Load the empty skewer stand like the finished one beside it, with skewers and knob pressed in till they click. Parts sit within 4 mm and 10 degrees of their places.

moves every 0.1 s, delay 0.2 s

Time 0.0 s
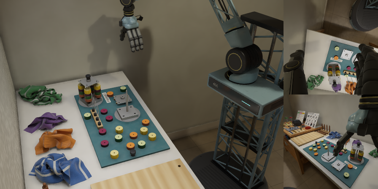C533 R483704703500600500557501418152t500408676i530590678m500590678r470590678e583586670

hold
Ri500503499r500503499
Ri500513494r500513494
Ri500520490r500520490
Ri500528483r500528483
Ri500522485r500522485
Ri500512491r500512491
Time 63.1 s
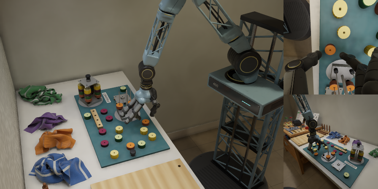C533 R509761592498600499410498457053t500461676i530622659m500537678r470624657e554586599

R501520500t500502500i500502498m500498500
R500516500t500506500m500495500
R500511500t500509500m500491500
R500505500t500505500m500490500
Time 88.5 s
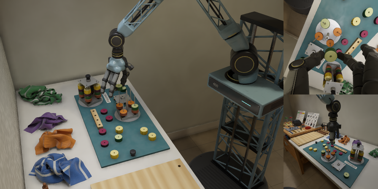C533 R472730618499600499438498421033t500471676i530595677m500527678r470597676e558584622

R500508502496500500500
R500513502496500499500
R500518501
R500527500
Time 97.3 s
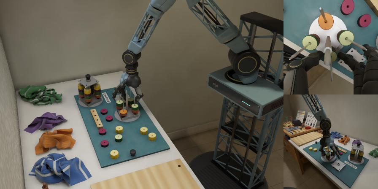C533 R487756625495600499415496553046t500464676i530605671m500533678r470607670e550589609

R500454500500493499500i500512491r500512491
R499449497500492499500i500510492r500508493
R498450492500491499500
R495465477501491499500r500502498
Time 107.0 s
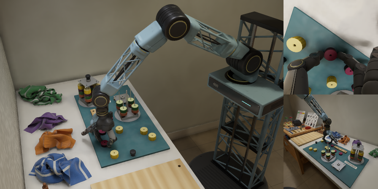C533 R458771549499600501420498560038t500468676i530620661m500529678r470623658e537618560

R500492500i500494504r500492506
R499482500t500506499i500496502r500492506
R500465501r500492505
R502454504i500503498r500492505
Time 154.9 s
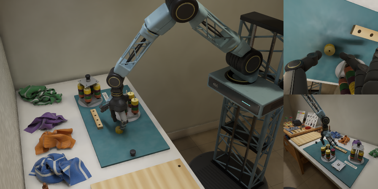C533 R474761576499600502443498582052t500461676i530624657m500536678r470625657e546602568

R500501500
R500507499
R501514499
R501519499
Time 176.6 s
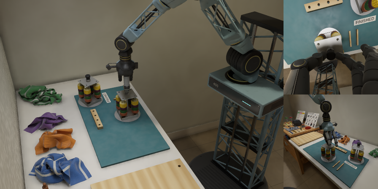C533 R483731614499600504488496599021t500477674i530595676m500521676r470595677e562583582

hold
R501511501
R501506501
R501501500
R501498500
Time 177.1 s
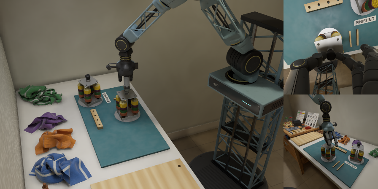C533 R483731614499600504488496599021t500477674i530595676m500521676r470595677e562583582

R501498500
hold
hold
R500492500
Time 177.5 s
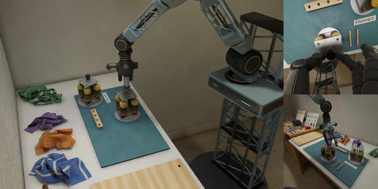C533 R483731614500600504488496599021t500477674i530595676m500521676r470595677e562583582

R500485500
R500481500
R500481501
R500488500
R500489500
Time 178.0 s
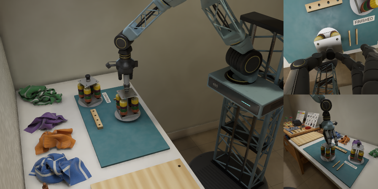C533 R483727614500600504488496599021t500476674i530595676m500521677r470595677e565581582

hold
hold
hold
hold
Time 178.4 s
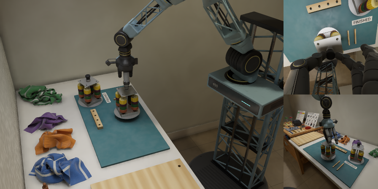C533 R483724614500600504488496599021t500476675i530595676m500521677r470595677e566580582

R501500499
R501505499
R500508499
R500507500
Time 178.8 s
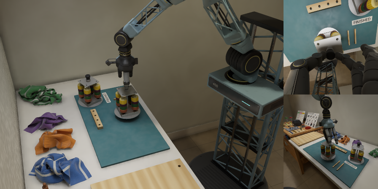C533 R483726614500600504488496599021t500476675i530595676m500521677r470595677e565581582

R501502500
R501498500
hold
hold
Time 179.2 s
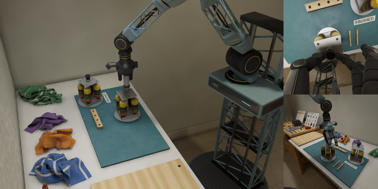C533 R483730614500600504488496599021t500476675i530595676m500521677r470595677e563582582

R500499500
R501502500
R501505500
R501508501
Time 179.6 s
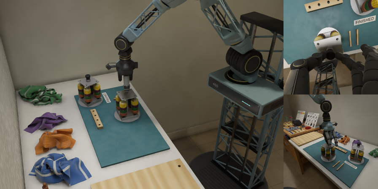C533 R483730614500600504488496599021t500476675i530595676m500521677r470595677e562583582

R501511501
R501514501
R501514501
R501513501
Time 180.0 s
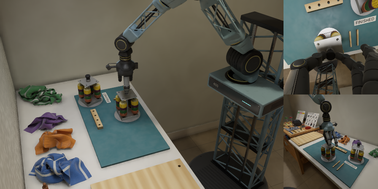C533 R483731614499600504488496599021t500477674i530595676m500521676r470595677e562583582

R501508501
R501503501
R501498501
R501495501
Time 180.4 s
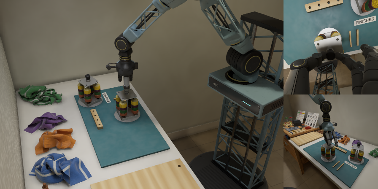C533 R483731614499600504488496599021t500476674i530595676m500520676r470595677e562583582

R501494501
hold
hold
hold
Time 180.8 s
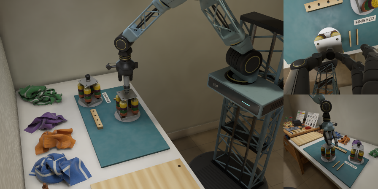C533 R483730614500600504488496599021t500476675i530595676m500520677r470595677e563583582

R500488499
R500482499
R501480500
R501483500
R500489500
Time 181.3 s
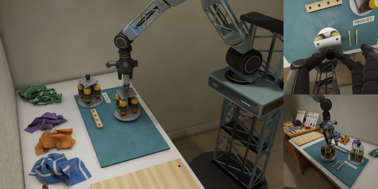C533 R483726614500600504488496599021t500476675i530595676m500520677r470595677e565581582

hold
R501495499
hold
hold
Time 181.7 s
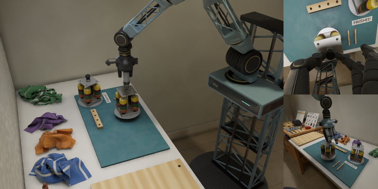C533 R483724614500600504488496599021t500476675i530595676m500521677r470595677e566580582

hold
R500499500
R500502500
R500504500
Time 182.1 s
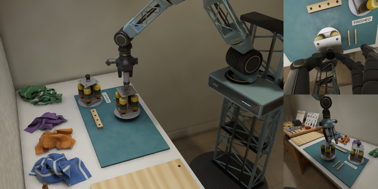C533 R483725614500600504488496599021t500476675i530595676m500521677r470595677e566580582

R501504500
R501504500
R501503500
hold
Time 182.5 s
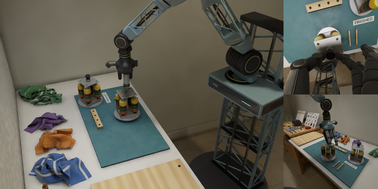C533 R483729614500600504488496599021t500476675i530595676m500521677r470595677e564582582

hold
hold
R500495500
R500496500
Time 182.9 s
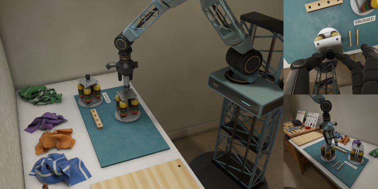C533 R483730614500600504488496599021t500476675i530595676m500521677r470595677e563582582

R501499500
R501503500
R501505500
R501508500
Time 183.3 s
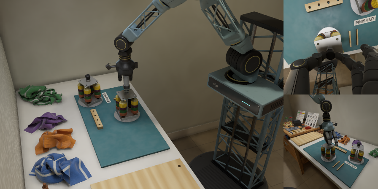C533 R483731614500600504488496599021t500476675i530595676m500521677r470595677e562583582

R501512500
R501516501
R501516501
hold
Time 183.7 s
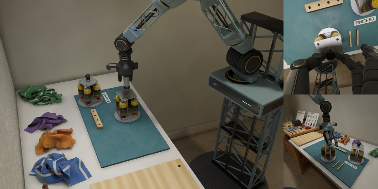C533 R483731614499600504488496599021t500477674i530595676m500521676r470595677e562583582

R501510501
R501504501
R501500500
R501495500
R501495500
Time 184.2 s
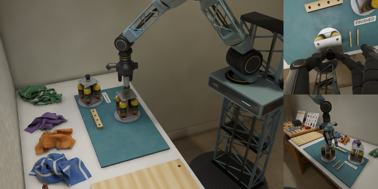C533 R483731614499600504488496599021t500476674i530595676m500521676r470595677e562583582

R501495501
hold
hold
hold
R500495499
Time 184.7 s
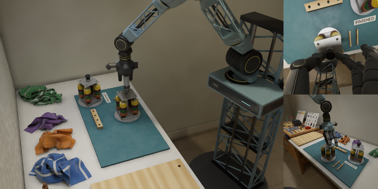C533 R483730614500600504488496599021t500476674i530595676m500520677r470595677e563583582

R500494499
hold
hold
hold
R500499501t500525489m500463481
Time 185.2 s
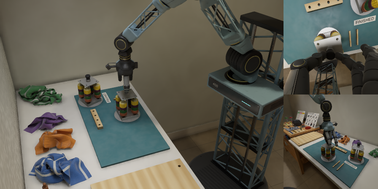C533 R483730614500600504488496599021t500476675i530595676m500521677r470595677e563583582

Rt500509497m500487495
R501498500t500499500m500500501
Rm500501500
R501499500
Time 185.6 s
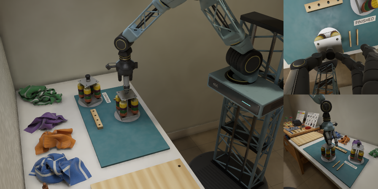C533 R483730614500600504488496599024t500475675i530595676m500522677r470595677e562583582

Rt500500499m500500499
Rt500498499m500502499
Rt500496499m500504499
Rt500496500m500503500
Ri500509496m500503501r500509496
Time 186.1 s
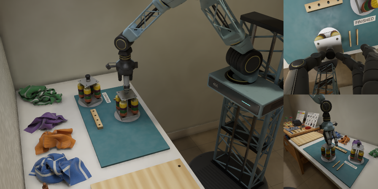C533 R483730614500600504488496599029t500472674i530595676m500524677r470595677e563583582

R500499500t500497501i500517491m500504501r500517491
R500491500t500494501i500521487m500508501r500517490
R500481500t500490501i500518487m500510500r500514490
R502469501t500488501i500512491m500512500r500512491
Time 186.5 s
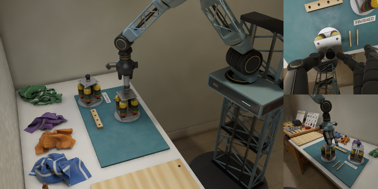C533 R483729614500600504488496599038t500468675i530609669m500529678r470609669e563582582

R505461503t500487500i500509493m500512500r500512491
R509456506t500490500m500509500r500509493
R512457508i500503497
R514461509
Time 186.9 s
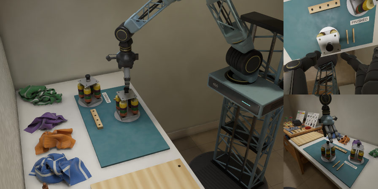C533 R485713615499600504488496599064t500455676i530624658m500543678r470623659e573575584

R514467509
R511476507i500504496
R507485505i500503497
R503493502
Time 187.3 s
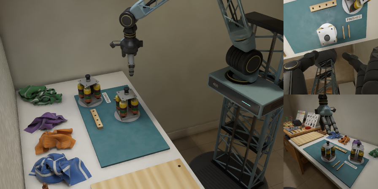C533 R490699619499600504488496599069t500453675i530621660m500545678r470625657e585569588

hold
hold
R500500500i500503497
hold
hold
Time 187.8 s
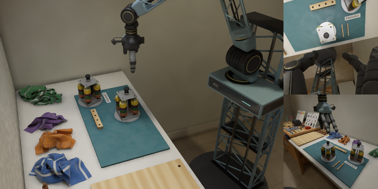C533 R491698619500600504488496599069t500452675i530619662m500545678r470625657e586568589

Ri500503497
hold
Ri500503497
Ri500503497
Ri500503497
Ri500504496
hold
Ri500506495
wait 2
Ri500505496
